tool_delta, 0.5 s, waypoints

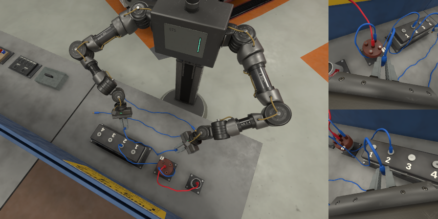R -280 1023 348, 6 75 -66, -100 0 -9, 13. L 32 1003 205, -67 70 -26, -36 0 93, 13. Base. Camera 1191, -4 91 41, 100 4 0

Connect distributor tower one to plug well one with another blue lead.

R569465587481529516487 L535487563512534492487 B500500500
